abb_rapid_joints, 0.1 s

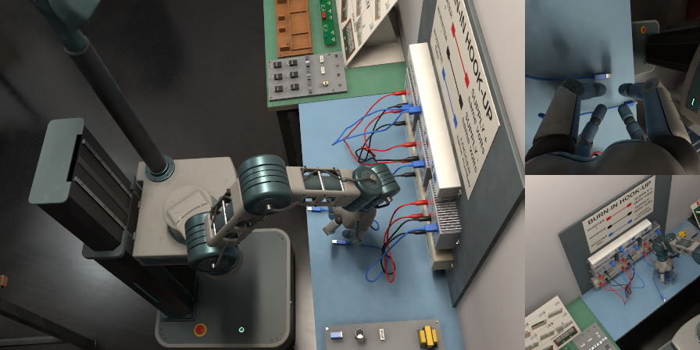R joints 55 -66 30 100 -18 69 -100, 453 -22 70, -36 4 -93, -56 79 25, 36, tips 0 -28 158, 27 0 157, 0 28 158, -28 0 158. Torso joints 527. Base. Camera 469 -579 1377, -15 48 -87, 99 3 -16
MoveAbsJ [54.8,-66.2,30.0,99.8,-18.2,69.3,-100.2], vmax, fine, tool0;
g_MoveTo 36.4;
Set_thumb [0.0,-27.7,157.5];
Set_index [27.3,0.0,157.2];
Set_middle [0.0,27.7,158.0];
Set_ring [-28.3,0.0,157.9];
Set_torso [526.8];
Set_base [0.0,0.0,0.0];

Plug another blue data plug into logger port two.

MoveAbsJ [55.9,-66.7,30.8,100.2,-16.8,68.2,-102.3], vmax, fine, tool0;
Set_index [27.2,0.0,157.3];
Set_middle [0.0,27.6,158.0];
Set_ring [-27.9,0.0,157.8];
